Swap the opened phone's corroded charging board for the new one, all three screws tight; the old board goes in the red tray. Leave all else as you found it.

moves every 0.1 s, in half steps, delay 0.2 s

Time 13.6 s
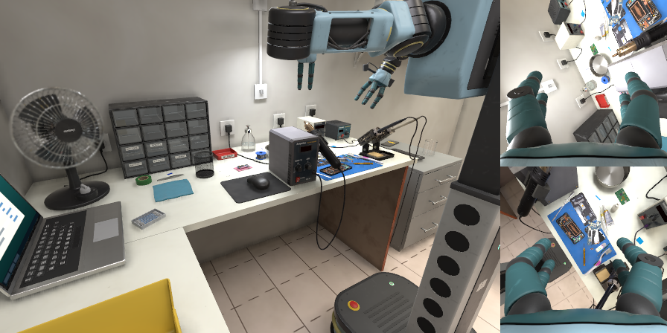C523 R619544527454589503508500600087t519449631i519552631m481552631r481448631e721495528 L550510504513572568487569429112t519566631i519434631m481434631r481566631e519486396

R506558498499500492500t500511500i500490500m500490500r500511500
R506558498501500492500t500511500i500489500m500489500r500511500
R506558498499500492500t500511500i500489500m500489500r500511500
R506558498499500492500t500512500i500489500m500489500r500511500
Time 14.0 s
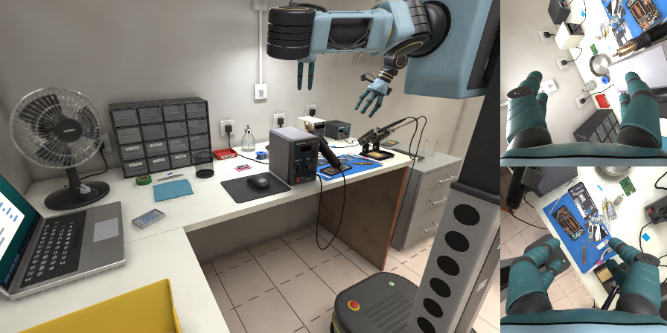C523 R620554527459591503508500600061t519463631i519540632m481540632r481460632e719499528 L550510504513572568487569429112t519566631i519434631m481434631r481566631e519486396

R506558498499500490500t500512500i500488500m500488500r500512500
R504558498499500490500t500513500i500488500m500488500r500512500e480514505
R504558500501500492500t500506499i500487499m500487499r500513499
R506558498499500492500t500506499i500493499m500492499r500506499
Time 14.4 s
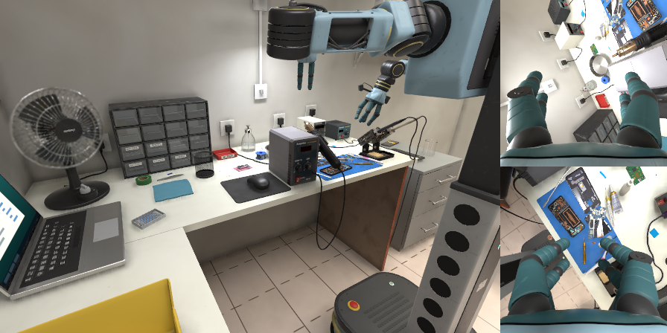C523 R621563527463593503508500600034t519477632i519527632m481527632r481473632e717502529 L550510504513572568487569429112t519566631i519434631m481434631r481566631e519486396

R506558498499500492500t500504500i500494500m500494500r500506500
R506558498499500492500t500501500i500498500m500498500r500502500
R506558498501500492500t500505498i500490497m500490497r500510497
R506558498501500492500t500501500i500497500m500497500r500503500
